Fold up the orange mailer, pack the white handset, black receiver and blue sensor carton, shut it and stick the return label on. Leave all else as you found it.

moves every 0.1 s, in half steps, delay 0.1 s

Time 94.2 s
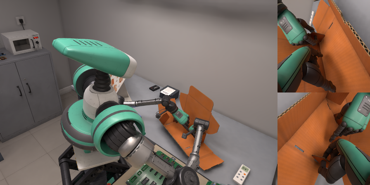C532 R597700440548588494471522593000t519537605i520552606m506546562r490543556l478542551e548657347 L582698471539586531438500578064t516507625i515399625m506456574r490460566l478461559e472679495

L475390506t499501500i500499500m500501500r501500500
L461400517t500496501i500504501m500500499
L446414531t500489502i500511502m500500497r500500498l500500498
L441434538494496501500t500478502i500522502m500500497r500500497
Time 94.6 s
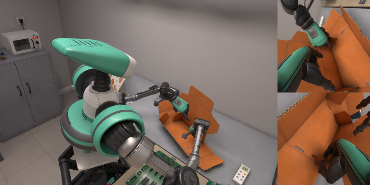C532 R597700440548588494471522593000t519537605i519552607m506546562r490543556l478542551e548657348 L576677473540586531438500578059t515504625i515403626m506457574r491460566l479461559e475674499

L453460538484486502500t500480502m500500497l500500497e474508512
L467482532476478504500m500500497r500500497l501499497
L472496531470474503500t500520497i500475496m500500503r500500502l500500502
L473500533470474503500t500518498i500476498
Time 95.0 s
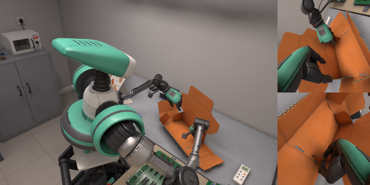C532 R597700440548588494471522593000t519537605i519552607m506546562r490543556l478542551e548657347 L566669480536590525430509571026t515483628i516428629m506456569r490460562l479460556e470675503

L471502535469474501500t500508499i500487499m500500501r500499501l500500501
L472504537469474501500t500489501i500508501m500500497r500500497l500500498
L472506537469472501500t500488501i500511501l501500497
L471506535470474503500t500511498i500489498m500500503r500500502l500500502
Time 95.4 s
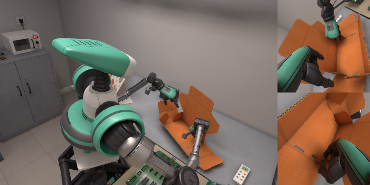C532 R597700440548588494471522593000t519537605i519552607m506546562r490543556l478542551e548657347 L560670486533594511419522554042t515492627i515413628m506457571r491460563l479460557e462679502

L471506535470474503500t500517497m500501503l500500502
L471504535472474502500m500500502l500500503
L472506537471474501500m500499501r499500502
L469504536469474501500m500499501
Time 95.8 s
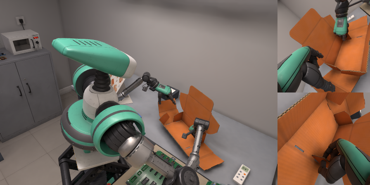C532 R597700440548588494471522593000t519537605i519552607m506546562r490543556l478542551e548657347 L554670493531595498410530533061t515506625i515402626m506457573r491459565l479461559e455683499

L469506536469474501500e469516472
L469506536470474503500e473516471
L471508535470474503500e475514471
L471508535470474503500
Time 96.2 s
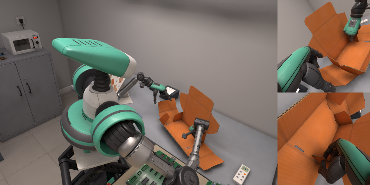C532 R597700440548588494471522593000t519537605i519552607m506546562r490543556l478542551e548657347 L547671499532593483407534509063t515507624i515402626m506456574r490460566l479461559e448686494

L471508535471474501500
L473510533471474501500
L476514528469474501500
L479528523472478502500e463506484
